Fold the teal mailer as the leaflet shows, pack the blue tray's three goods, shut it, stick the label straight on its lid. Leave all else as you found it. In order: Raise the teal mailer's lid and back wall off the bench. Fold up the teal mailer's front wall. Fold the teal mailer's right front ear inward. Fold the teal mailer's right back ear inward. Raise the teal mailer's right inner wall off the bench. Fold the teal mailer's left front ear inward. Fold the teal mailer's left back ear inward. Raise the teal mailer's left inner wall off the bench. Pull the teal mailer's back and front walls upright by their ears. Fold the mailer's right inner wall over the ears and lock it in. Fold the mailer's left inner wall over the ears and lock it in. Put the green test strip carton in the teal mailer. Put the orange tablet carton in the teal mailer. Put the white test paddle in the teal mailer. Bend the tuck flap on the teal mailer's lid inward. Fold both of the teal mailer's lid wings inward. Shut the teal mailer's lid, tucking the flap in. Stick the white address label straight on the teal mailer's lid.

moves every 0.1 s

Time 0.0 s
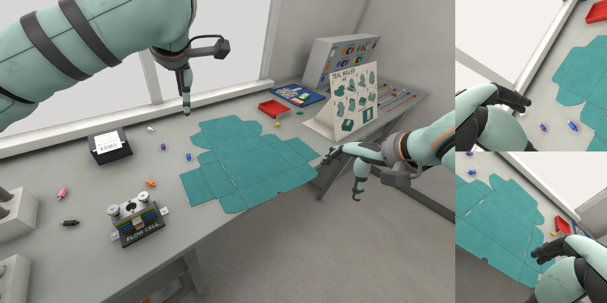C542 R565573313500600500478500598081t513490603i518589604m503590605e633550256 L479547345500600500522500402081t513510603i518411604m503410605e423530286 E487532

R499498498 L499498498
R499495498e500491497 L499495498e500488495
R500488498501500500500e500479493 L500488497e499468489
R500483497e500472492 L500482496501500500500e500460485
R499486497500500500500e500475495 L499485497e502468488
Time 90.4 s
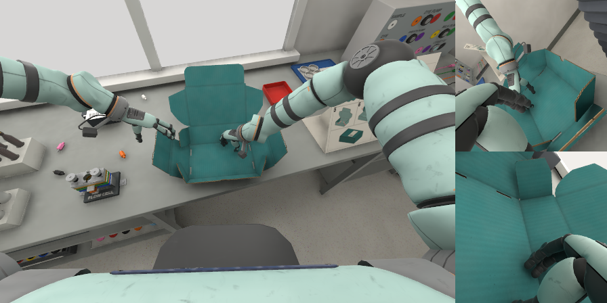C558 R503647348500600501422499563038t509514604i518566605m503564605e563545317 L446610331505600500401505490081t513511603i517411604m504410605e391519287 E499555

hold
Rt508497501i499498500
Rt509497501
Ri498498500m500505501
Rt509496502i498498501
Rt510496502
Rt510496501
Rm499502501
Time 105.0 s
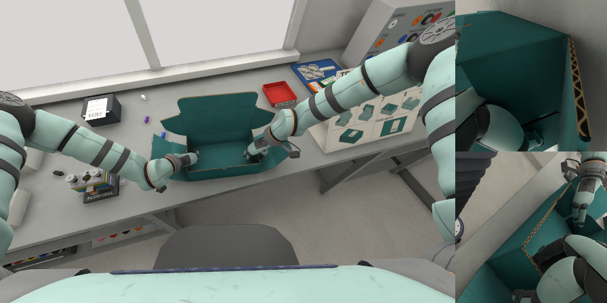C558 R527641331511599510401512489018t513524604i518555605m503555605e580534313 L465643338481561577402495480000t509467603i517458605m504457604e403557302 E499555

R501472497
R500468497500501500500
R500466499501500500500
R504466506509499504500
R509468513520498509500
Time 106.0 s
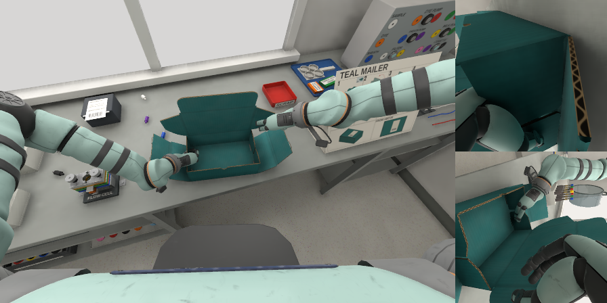C558 R532608341489582557401496486018t513524604i518555605m503555605e610526293 L465643338481561577402495480000t509467603i517458604m504457604e403557302 E499555

R502493522
R497499526
R495500528
R495499530
R495499530
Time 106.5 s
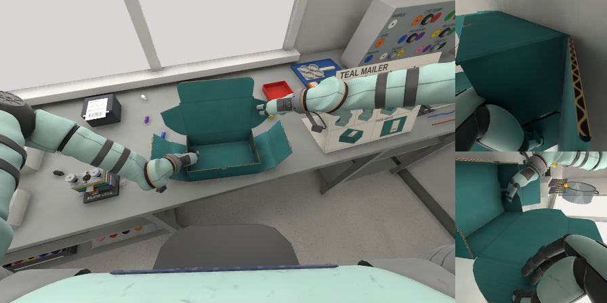C558 R532605357485575565401493485018t513524604i518555605m503554605e610533296 L465643338481561577402495480000t509467603i517459604m504458604e403557302 E499555

R495499530
R496498529m500501500
R497499519
hold
R501499489m500502501
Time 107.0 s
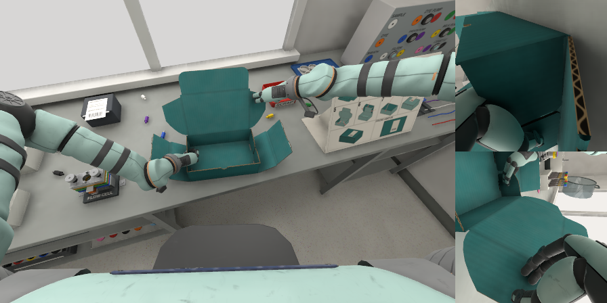C558 R531605369485574565401493485017t513524604i518555605m503553604e605538300 L465643338481561577402495480000t509467603i517458604m504458604e403557302 E499555

R503499472
R504499463m500503501
R504499463m500503501
R503499475m500502501
R501500490m500499500
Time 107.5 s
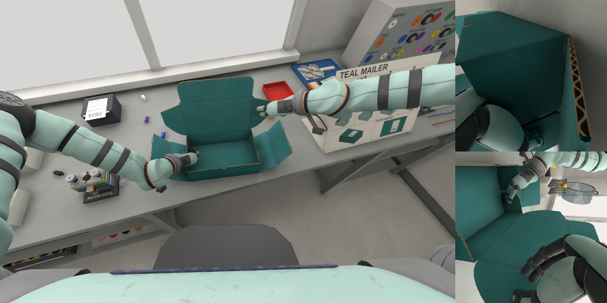C558 R533605353485574566401493485019t513524604i518555605m503556605e611532294 L465643338481561577402495480000t509467603i517458605m504458604e403557302 E499555

hold
hold
hold
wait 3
R498499500
hold
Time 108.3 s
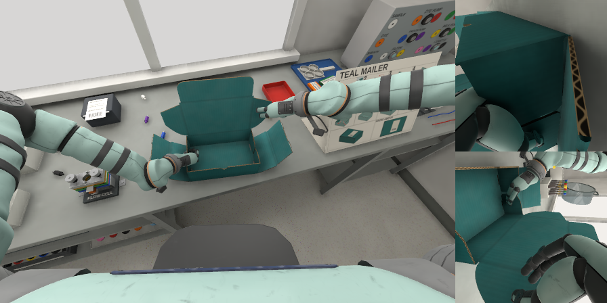C558 R533605353485574565401493485018t513524604i518555605m503555605e611532294 L465643338481561577402495480000t509467603i517458604m504458604e403557302 E499555

hold
R500499499
R501499496
R504499488
R512500483496499501500
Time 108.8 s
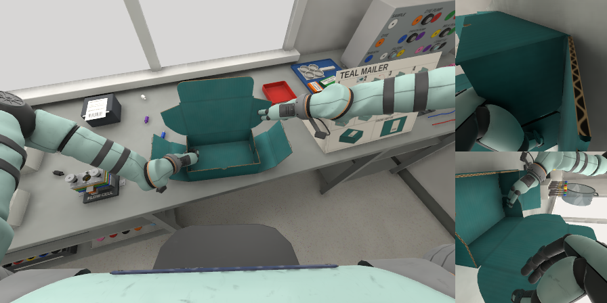C558 R534605349485575564401493485018t513524604i518555605m503555605e612531293 L465643338481561577402495480000t509467603i517458605m504457604e403557302 E499555

R524504485485499503500
R533508489475499503500e518516483
R536509492471498504500e513515488
R536511492471498505500
R535515493473498506500
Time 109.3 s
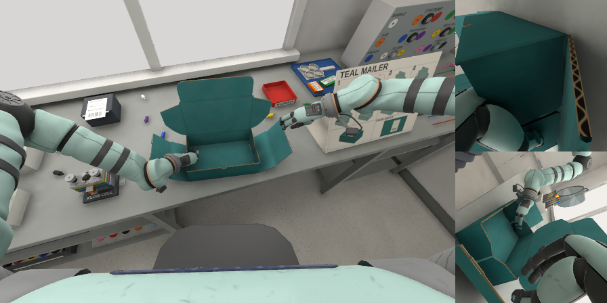C558 R552611342476594523403479489018t513524604i518555605m503555605e620537285 L465642338481561577402495480000t509467603i517458604m504458604e402557302 E499555

R533524495477498508500
R526537499486499511500
R515548501495500511500
R503553500499500506500
R495545499
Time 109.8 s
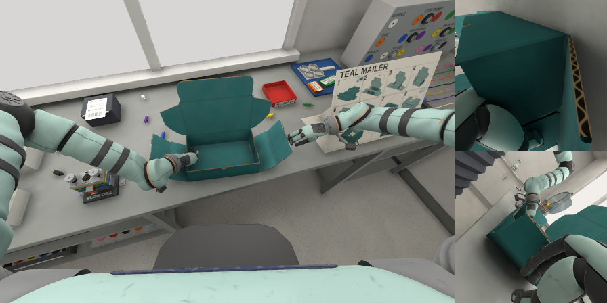C558 R561635341461592506408462492018t513524604i518555605m503555605e617556289 L465642338481561577402495480000t509467603i517459604m504458604e402557302 E499555

R495523499
R497505499500501499500
hold
hold
hold
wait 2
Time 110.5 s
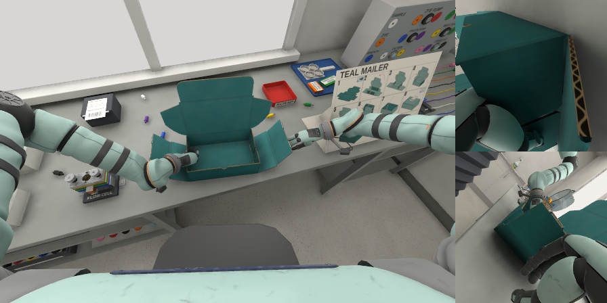C558 R560638341462592506408462493018t513524604i518555605m503555605e615561290 L465642338481561577402495480000t509467603i517458604m504458604e402557302 E499555

hold
R485486499t500494500i500505500m500505500
R472474497t500489500i500511500m500511500
R473477496t500488500i500512500m500512500
R478485497t500491500
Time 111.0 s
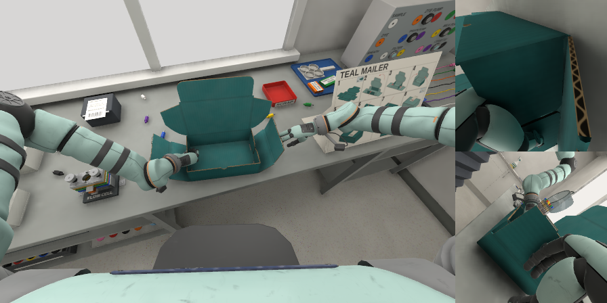C558 R552631340462592506407463493035t513516604i518564605m503563605e616556290 L465642338481561577402495480000t509467603i517458604m504458604e403557302 E499555

R475487496
R468487495500500499500
R467490495500500498500m500501500
R469494496500500497500
R474496496500500496500m500502500
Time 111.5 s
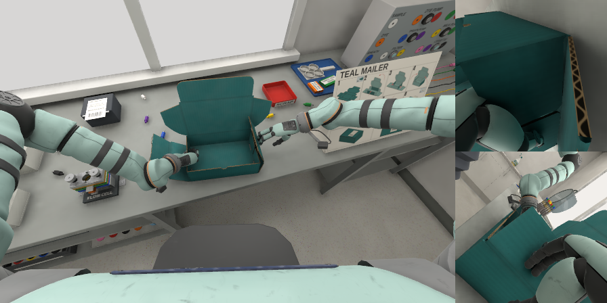C558 R535626338466594506406466493043t512511604i518567605m503567605e612552295 L465642338481561577402495480000t509467603i517458604m504458604e403557302 E499555

R479497497500500494500
R482500497501500493500m500501500
R484502497501500493500i500504501
R484506497500501493500i500506501
R485509498500501493500i500508501
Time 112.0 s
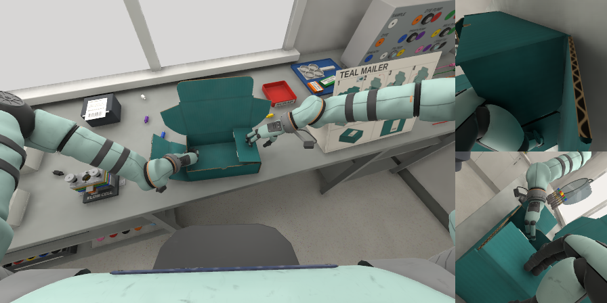C558 R527627337477597507403477494042t512511604i518563605m503568605e605546301 L465642338481561577402495480000t509467603i517458604m504458604e402557302 E499555

R489513498500500494500i500508501
R493515498500500495500i500507501
R496510499
Ri500499500m500500501
R500502500500500499500i500496499 L499507498500500501500
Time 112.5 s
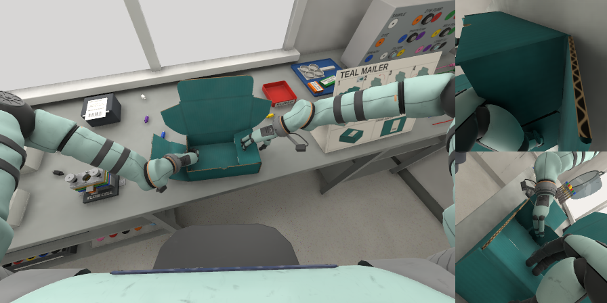C558 R524632336483598508402483494046t512511604i518571606m503568605e600546305 L465642338481561577402495480000t509467603i517458605m504458604e403557302 E499555

hold
hold
R501508502507496496500t500503500i500498500
R501514504514493492500t500509500i500492500
R501516503516495493500t500512500i500499500
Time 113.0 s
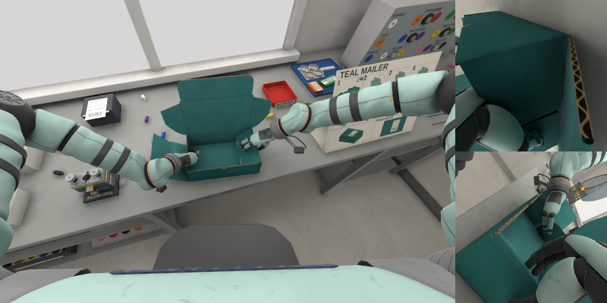C558 R524635337488597520401491486039t512515604i518566605m503568606e598545306 L465642338481561577402495480000t509467603i517458605m504458604e403557302 E499555

R501516500517499496500t500505500
R502515499516501497500t501502499i500497500m500497499
R503513498515501497500
R503511498513501497500t501503499i500492499m500495499
R502509498511501498500t500503500i500494500
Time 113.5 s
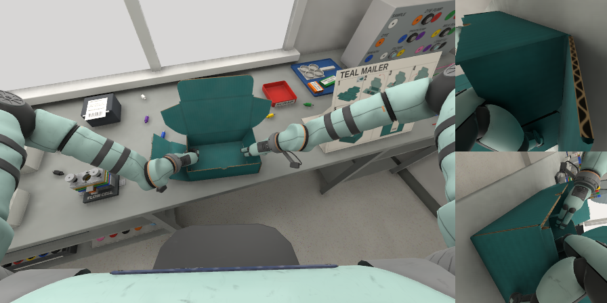C558 R525642337493589546401500486031t513520603i517564605m503564605e596546307 L465642338481561577402495480000t509467603i517458605m504458604e403557302 E499555

R501505499507501499500
R501502500t500503500i500495500m500498500
Rt500505499i500493499m500497500
Rt500506499i500492499m500496500
Rt500506499i500491499
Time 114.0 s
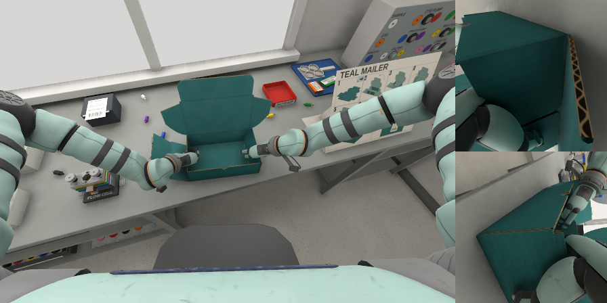C558 R525643337494587549401500487025t513524603i517562605m503561605e595547308 L465642338481561577402495480000t509467603i517458605m504458604e403557302 E499555

Rt500507498i500491498m500496499
Rt501509498i500490498m500496499
R501500501t501510497i500489498m500495499
Rt501511497i500489498
Rt501512497i500488498m500495499
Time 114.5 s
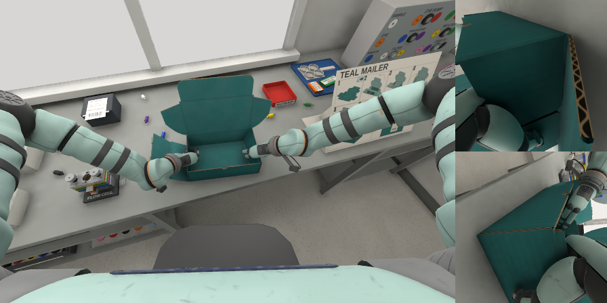C558 R525643337494587549401500487021t513526603i518560605m503559605e595548308 L465642338481561577402495480000t509467603i517458605m504458604e403557302 E499555

Rt501513496i500487497
Rt501514496m500495499
Rt501515495i499486496m500494498
Rt502516494i499485496
R501498501t502517494i499484496m500493498
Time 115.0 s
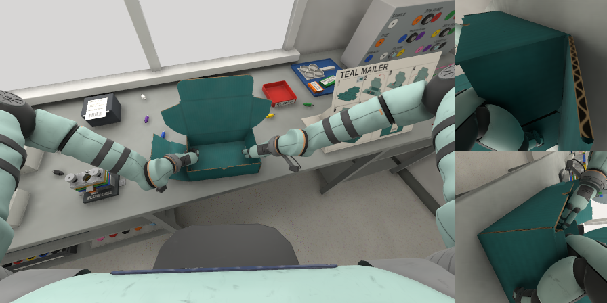C558 R525643337494587549401501487019t513527603i517559605m503558605e595547308 L465642338481561577402495480000t509467603i517458605m504458604e403557302 E499555

R501496501
R502495501t502518493i500483495
R503495501t502519493m501492498
Rt502519492i499482494m501491497
R503497500501500501500t502519492i499481493
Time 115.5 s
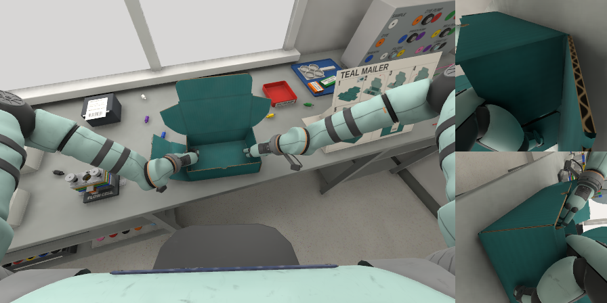C558 R526641338494587549401501487017t513529603i518559605m504558605e596546307 L465642338481561577402495480000t509467603i517458605m504458604e403557302 E499555

hold
R503498500501499502500t503520492i499479493m500490496
Rt503521491i498478493m500488496
hold
R501498500t503522490i499477492m500487495
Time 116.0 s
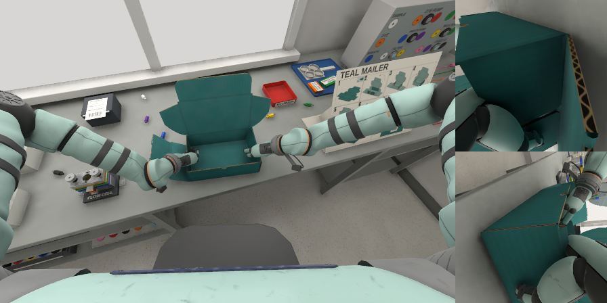C558 R526641338492586550401499486014t513531602i517558606m504557605e599548306 L465642338481561577402495480000t509467603i517458605m504458604e403557302 E499555

Rt504523489i500477491
hold
Rt504525487i498476490
hold
Rt503526486i495475489m500488494
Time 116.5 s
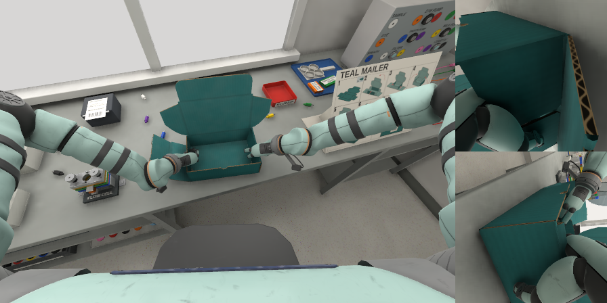C558 R526641338492586551401499486011t516531602i526555605m504554604e598548306 L465642338481561577402495480000t509467603i517458605m504458604e403557302 E499555

R500498499500500500500 L499507498
R500498499t502527485i492476489m500489495
R499498499500499502500t503528484
R499499500499497505500
R499499500500498502500t504530483i499476489m501488495
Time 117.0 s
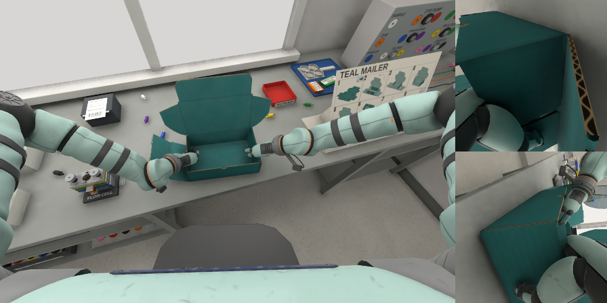C558 R526641337488586549401495484010t514531602i517554605m503554604e601551304 L465642338481561577402495480000t509467603i517458605m504458604e403557302 E499555

R497498500501504493500t505531481
R497498500501506491500
R499500500500500500500
R500502500499496507500
R501503500499495508500
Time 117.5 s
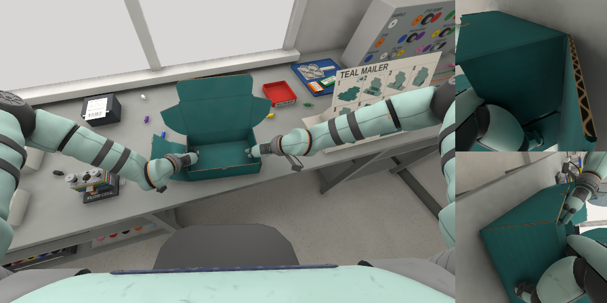C558 R526642338489586550401496485008t515531602i519552604m504552604e599549305 L465642338481561577402495480000t509467603i517458605m504458604e403557302 E499555

R501503500500497505500
hold
R499499500500499501500
Rt503528484m500491495
hold
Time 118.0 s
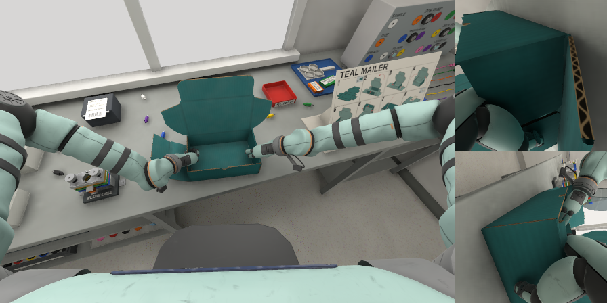C558 R526643338485586549402493482008t515532602i519552605m504552604e603555302 L465642338480561577402495479000t509467603i517458605m504458604e403557302 E499555

Rt502523488i498482491m500493496
R499497499t502523489i498482492
R499494499t502527486i497480490m500491496
R497493499501502498500t503530483i496477488m500490495
R495495498501506491500t503530482i495477488
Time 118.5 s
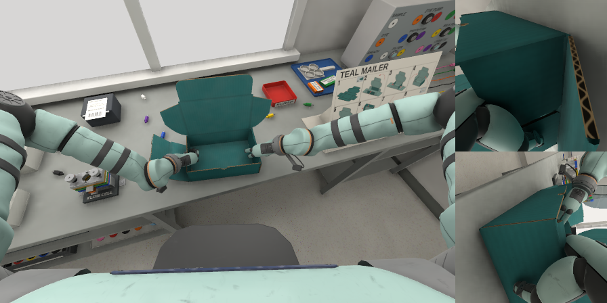C558 R526641338490586550401497486007t516531602i523551604m505551603e601552303 L465642338481561577402495480000t509467603i517458605m504458604e402557302 E499555

R497498498501505490500
R498500500500499499500i496479489
R499501500499495507500
R501502500499495508500
R501503501500497506500i500480490
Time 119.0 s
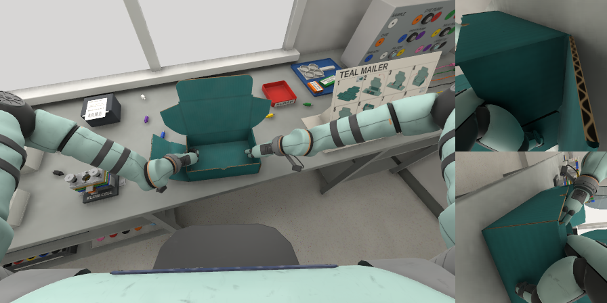C558 R526643337487586549402494483006t514532602i516551604m505551603e601552304 L465642338481561577402495480000t509467603i517458605m504458604e402557302 E499555

hold
hold
hold
R499498500500499501500
hold
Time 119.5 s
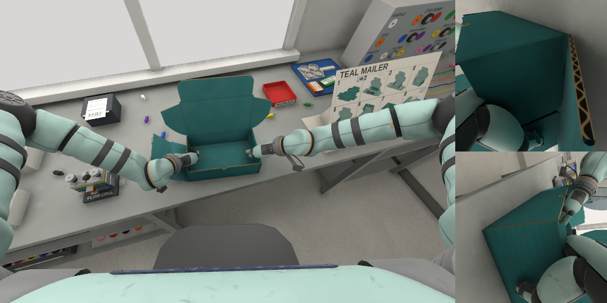C558 R526643338486586549402494483006t514532602i516550604m505551603e603555302 L465642338480561577402495479000t509467603i517458605m504458604e403557302 E499555

hold
R499499499t504526486i500482492m499493497
R500501499t502520490i500487494m499495498
R500504499t502516493i501490496m500497499
R500507500t502513495i503492497m500498499
R500509500t501510496i502493498
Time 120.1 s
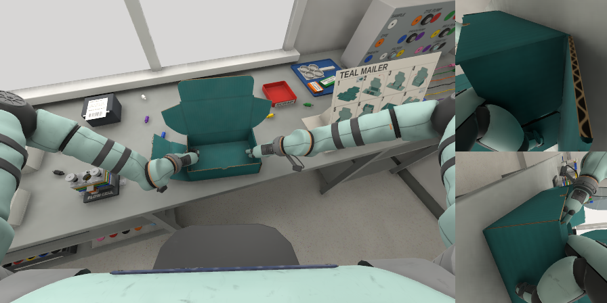C558 R527643338486586549402494483007t513532602i516551604m504552603e603555303 L465642338480561577402495479000t509467603i517458605m504457604e403557303 E499555

R500511500m500499500
R500512500t501509497i500494498
Rt501509497i500495498m500500501
Rt501508498
hold
Rt502508498i500496499m500500499
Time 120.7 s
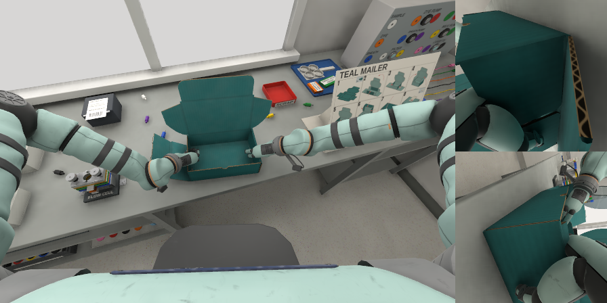C558 R527644339486587548402494484008t512531602i517551604m504552604e603556303 L465642339480561577402495479000t509467603i517458605m504457604e404557303 E499555

Rt502510497i500494499m500498499
R500509500t501507498i500495499
R500504500501499499500t500502499i500498499m500499500
R499498501498500498500t500499500i500501500m500501501
R499497502493501496500t500498500m500502500
R499498502489502495500m500501500
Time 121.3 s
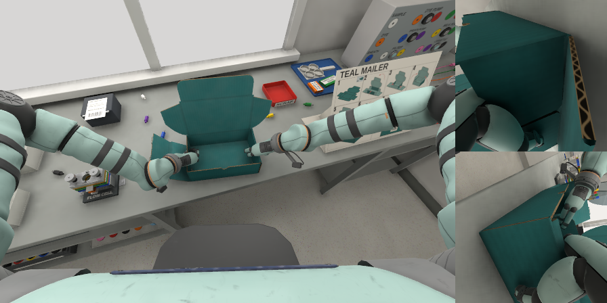C558 R526643338492591541401498485012t512529603i517554604m503554605e599550305 L465642338480561577402494479000t509467603i517458605m504458604e403557302 E499555

R498499502486502495500i500499499
R499501502486501496500
R500501501491500497500
hold
Ri500498500
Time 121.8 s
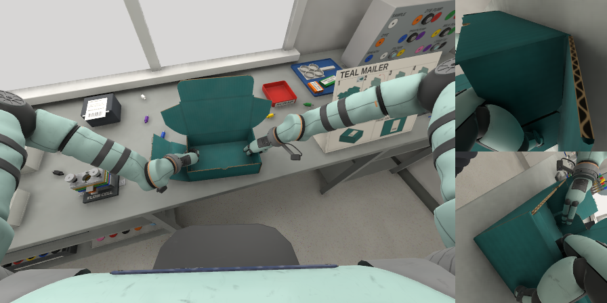C558 R526644338497597526401500486013t512529603i517554604m503554604e593546309 L465642338480561577402495479000t509467603i517458605m504458604e403557302 E499555

hold
Rt500497502i501504501m500501501
Rt500499502i501505501
hold
Rt501503501
Rt501505500
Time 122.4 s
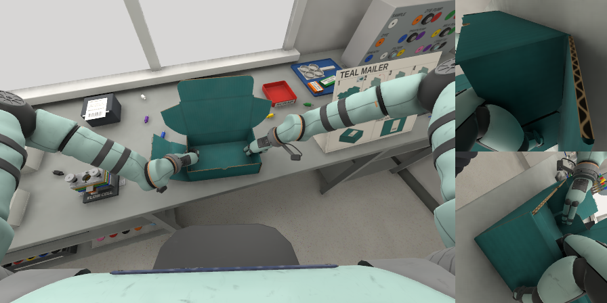C558 R526644338497597526401501486017t512528605i518559605m503556606e593546309 L465642338480561577402495479000t509467603i517458605m504458604e403557302 E499555

Rt501505500
Rt500506500
Rt501508497i500496499m500496498
Rt503523489i499485496m500491496
Rt505535478i499476491m501486494
